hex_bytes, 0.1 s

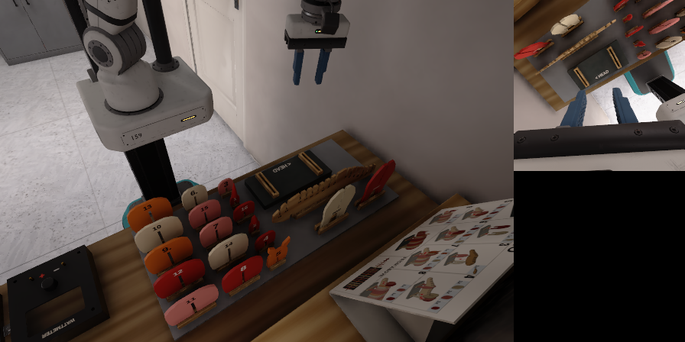R 118 322 561, 0 100 0, -99 0 -11, 37. Base. Camera 1495, 2 74 67, 100 -3 0

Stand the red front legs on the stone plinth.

81A72F8948048008DAC83800800800
